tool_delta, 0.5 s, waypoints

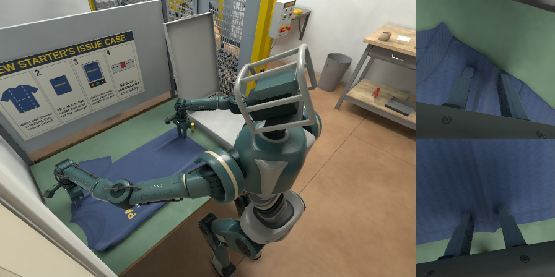R -137 893 934, -4 100 -3, -71 0 71, 35. L -569 892 492, -14 98 -13, -70 -1 72, 35. Base. Camera 907, 1 70 71, 100 -2 0

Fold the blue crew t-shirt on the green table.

R500493504500500500488 L500493504500500499489 B500500500
